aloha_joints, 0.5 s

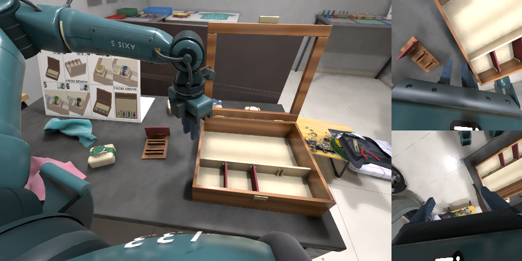R joints -16 137 41 93 -43 100 -148, 386 -287 364, 0 0 -100, 0 100 0, 110. L joints 119 48 -114 117 -74 79 39, 398 188 125, 0 -1 -100, -42 -91 1, 22. Torso joints 255. Base. Head 25 43. Camera 104 35 438, 66 31 -68, 42 -91 0
[2.079, 0.834, -1.994, 2.040, -1.285, 1.387, 0.674, 0.20, -0.279, 2.397, 0.717, 1.623, -0.752, 1.754, -2.587, 1.00, 0.255, 0.000, 0.000, 0.000, 0.439, 0.749]

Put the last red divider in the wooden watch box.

[2.066, 1.026, -2.036, 1.959, -1.346, 1.445, 0.078, 0.20, -0.279, 2.397, 0.716, 1.626, -0.754, 1.752, -2.585, 1.00, 0.256, 0.000, 0.000, 0.000, 0.438, 0.749]
